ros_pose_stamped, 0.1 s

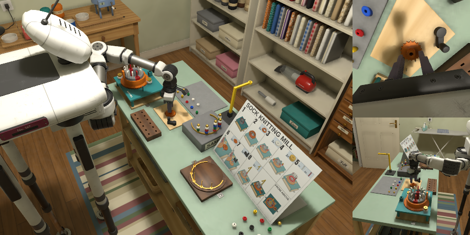R 615 69 54, 0 0 -100, -64 -77 0, 35. Base. Camera 66 -939 1083, 36 62 -69, 86 -50 0
pose: {position: {x: 0.6149, y: 0.0685, z: 0.0543}, orientation: {x: 0.940, y: -0.342, z: 0.000, w: 0.000}}
gripper: {position: 0.0354}
base: {forward: 0.0000, left: 0.0000, turn_left: 0.000}

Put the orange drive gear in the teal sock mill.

pose: {position: {x: 0.6148, y: 0.0686, z: 0.0450}, orientation: {x: 0.940, y: -0.342, z: -0.001, w: 0.001}}
base: {forward: -0.0001, left: 0.0002, turn_left: 0.000}
